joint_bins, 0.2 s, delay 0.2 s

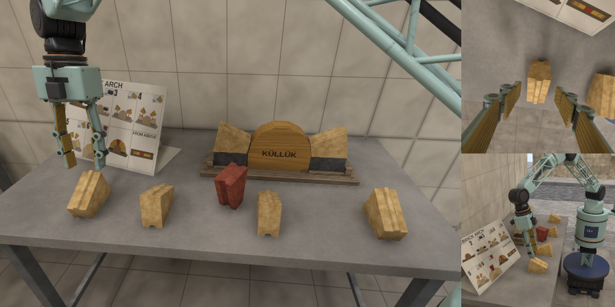R joints 28 52 70 12 65 56, 876 -376 140, -1 22 -97, -100 0 1, 72. Torso joints 20. Camera 432 148 514, 8 -84 -53, -100 -9 0

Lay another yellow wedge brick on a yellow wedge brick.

127 132 133 129 118 127 105 128
